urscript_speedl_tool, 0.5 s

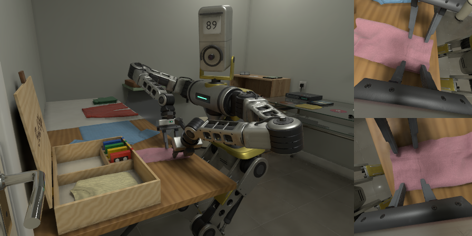R -21 404 980, 13 94 -32, -93 0 -37, 39. L 15 404 886, -25 74 63, 93 0 37, 38. Base. Camera 423, 0 27 96, 100 -1 0

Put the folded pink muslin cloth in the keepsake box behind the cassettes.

speedl(in_tool([0.013, 0.038, -0.034, -0.02, -0.05, 0.08]), a=5) # right
rq_move(127) # right
speedl(in_tool([0.026, -0.041, -0.024, -0.05, 0.00, 0.06]), a=5) # left
rq_move(127) # left
set_base([0.000, 0.000, 0.000])
